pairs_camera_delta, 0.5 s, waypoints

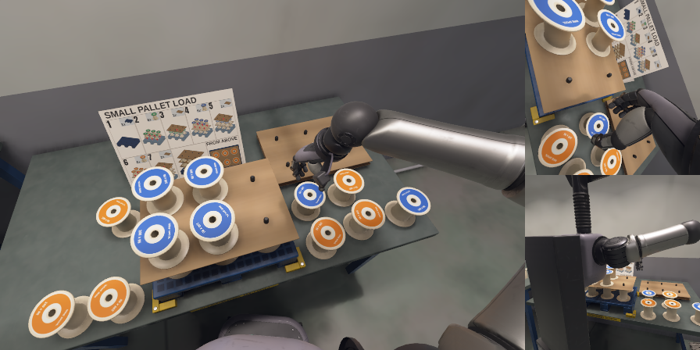R 109 14 550, 22 71 67, -66 -40 64, 51, tips 13 7 104, 18 71 105, 3 71 105, -11 72 102. Base. Camera 757, 0 -57 -82

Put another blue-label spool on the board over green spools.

position x=+191 y=-2 z=+85 rotation rx=+0.2 ry=+8.7 rz=+13.3 grip=+1 thumb thumb_x=+0 thumb_y=-1 thumb_z=+0 index index_x=+0 index_y=+0 index_z=-1 | base forward=+0 left=+0 turn_left=+0.0
